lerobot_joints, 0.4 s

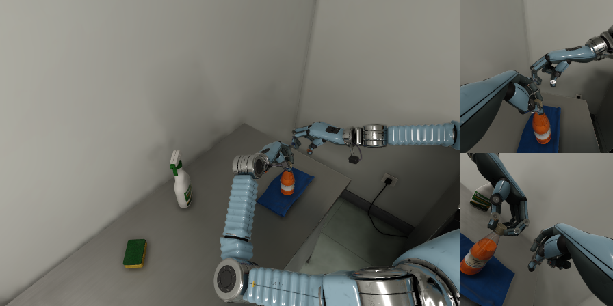R joints 75 52 -76 99 36 -27 54, 631 23 142, 17 15 -97, 74 63 23, 33, tips 16 65 127, 26 114 128, 7 114 127, -10 63 72, -20 61 62. L joints 34 46 -12 99 79 -61 15, 570 113 145, -25 -51 -82, -90 44 0, 17, tips 16 -72 127, 25 -104 128, 7 -108 128, -11 -98 122, -28 -101 106. Torso joints 371. Camera -20 458 873, 69 -16 -71, -26 -96 -3
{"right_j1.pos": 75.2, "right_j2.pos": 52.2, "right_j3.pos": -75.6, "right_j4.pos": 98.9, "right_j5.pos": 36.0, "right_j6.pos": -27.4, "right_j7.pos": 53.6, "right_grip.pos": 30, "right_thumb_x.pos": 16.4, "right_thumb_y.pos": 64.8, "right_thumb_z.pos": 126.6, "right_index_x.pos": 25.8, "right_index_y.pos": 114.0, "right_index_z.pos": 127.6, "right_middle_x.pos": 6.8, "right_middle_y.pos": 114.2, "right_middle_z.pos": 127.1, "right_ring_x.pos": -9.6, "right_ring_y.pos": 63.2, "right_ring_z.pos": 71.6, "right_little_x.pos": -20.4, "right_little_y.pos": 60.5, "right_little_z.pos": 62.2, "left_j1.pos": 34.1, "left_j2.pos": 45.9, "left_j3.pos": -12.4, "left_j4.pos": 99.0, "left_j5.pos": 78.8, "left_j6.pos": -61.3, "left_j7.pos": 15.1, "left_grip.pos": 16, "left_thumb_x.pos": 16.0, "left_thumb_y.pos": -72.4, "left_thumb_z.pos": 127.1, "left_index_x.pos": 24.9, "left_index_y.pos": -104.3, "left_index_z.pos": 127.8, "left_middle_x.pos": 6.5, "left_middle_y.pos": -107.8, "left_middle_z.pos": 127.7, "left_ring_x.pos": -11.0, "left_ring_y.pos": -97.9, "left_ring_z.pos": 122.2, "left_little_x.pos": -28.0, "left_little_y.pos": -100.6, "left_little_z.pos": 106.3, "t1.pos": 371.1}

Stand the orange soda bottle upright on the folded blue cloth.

{"right_j1.pos": 75.2, "right_j2.pos": 52.2, "right_j3.pos": -75.6, "right_j4.pos": 98.9, "right_j5.pos": 36.0, "right_j6.pos": -27.4, "right_j7.pos": 53.6, "right_grip.pos": 30, "right_thumb_x.pos": 16.4, "right_thumb_y.pos": 63.6, "right_thumb_z.pos": 126.5, "right_index_x.pos": 25.8, "right_index_y.pos": 113.8, "right_index_z.pos": 127.6, "right_middle_x.pos": 6.7, "right_middle_y.pos": 114.2, "right_middle_z.pos": 127.1, "right_ring_x.pos": -9.7, "right_ring_y.pos": 63.2, "right_ring_z.pos": 71.3, "right_little_x.pos": -19.6, "right_little_y.pos": 60.6, "right_little_z.pos": 62.6, "left_j1.pos": 34.0, "left_j2.pos": 45.7, "left_j3.pos": -12.5, "left_j4.pos": 98.7, "left_j5.pos": 78.8, "left_j6.pos": -61.1, "left_j7.pos": 14.8, "left_grip.pos": 2, "left_thumb_x.pos": 18.7, "left_thumb_y.pos": -85.7, "left_thumb_z.pos": 122.8, "left_index_x.pos": 24.2, "left_index_y.pos": -96.2, "left_index_z.pos": 126.1, "left_middle_x.pos": 6.0, "left_middle_y.pos": -98.1, "left_middle_z.pos": 125.7, "left_ring_x.pos": -11.0, "left_ring_y.pos": -97.8, "left_ring_z.pos": 122.2, "left_little_x.pos": -27.9, "left_little_y.pos": -100.4, "left_little_z.pos": 106.2, "t1.pos": 371.2}
